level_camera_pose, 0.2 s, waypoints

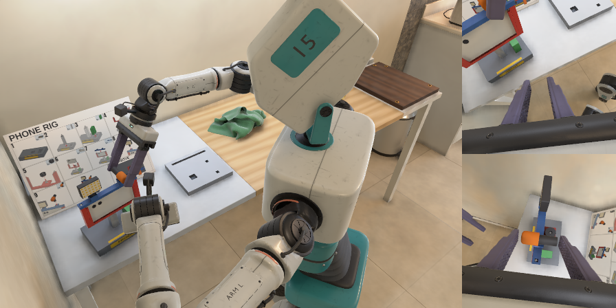R -315 712 756, -40 83 -39, -69 1 72, 80. L -210 786 632, -15 84 52, 96 0 28, 33. Base. Camera 954, 0 64 77, 100 0 0
R421678439460583461431501572080 L448697408485584552596500528033 B500500500

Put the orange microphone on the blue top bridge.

R424669441461584461431501572080 L448696408485584552596500529033
